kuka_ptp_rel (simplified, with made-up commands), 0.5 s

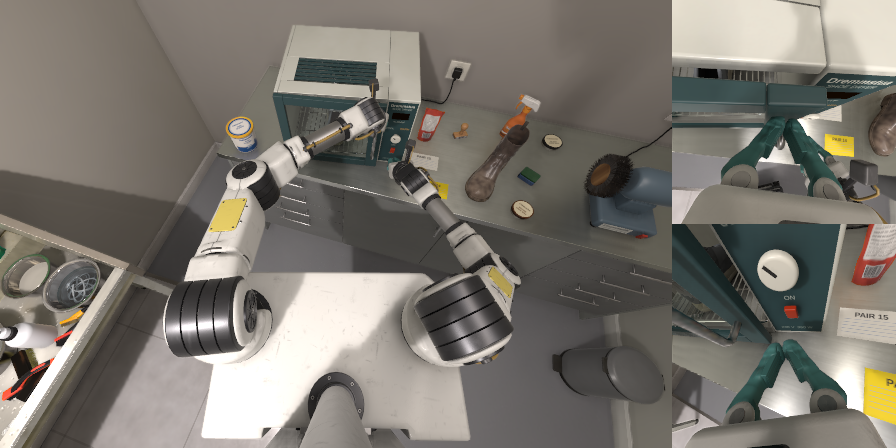R joints 66 134 83 88 -161 32 -147, 611 -195 104, 81 16 -56, 19 -98 0, 0. L joints 6 106 100 64 44 -59 44, 646 -123 249, 63 -23 -74, -34 -94 0, 0. Torso joints 802. Camera 1 -12 891, 43 1 -90, 1 -100 -1

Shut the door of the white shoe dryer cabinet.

R: PTP_REL {A1 -5.34, A2 -2.58, A3 0.89, A4 -5.72, A5 0.82, A6 -1.56, A7 4.04}
R: GRIP(0.4)
L: PTP_REL {A1 -5.50, A2 -1.06, A3 1.32, A4 -10.89, A5 2.45, A6 3.65, A7 -4.16}
SET_torso({t1 -1.0})
